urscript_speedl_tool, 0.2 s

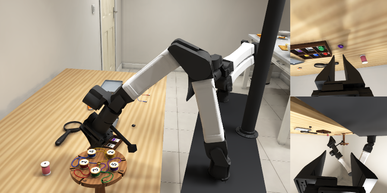R 241 478 1046, -65 27 -71, 71 -10 -70, 75. L -150 551 758, -51 83 22, -40 0 -92, 25. Camera 609, 1 41 91, 100 -3 0

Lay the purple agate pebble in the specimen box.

speedl(in_tool([0.000, 0.000, 0.000, 0.00, 0.00, 0.00]), a=5) # right
rq_move(0) # right
speedl(in_tool([0.029, 0.052, 0.034, 0.02, 0.01, 0.02]), a=5) # left
rq_move(171) # left
